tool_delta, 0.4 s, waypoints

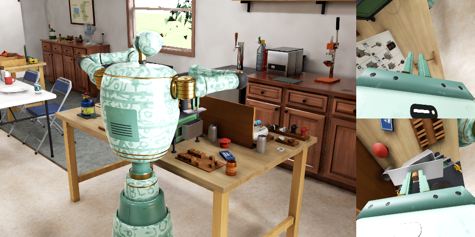R 98 608 2079, 0 100 -1, -84 0 -54, 17. L -279 542 2289, 1 100 0, -99 1 -15, 14. Base. Camera 872, 0 31 95, 100 0 0

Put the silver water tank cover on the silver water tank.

R496502546501499469484 L500500500 B500500500
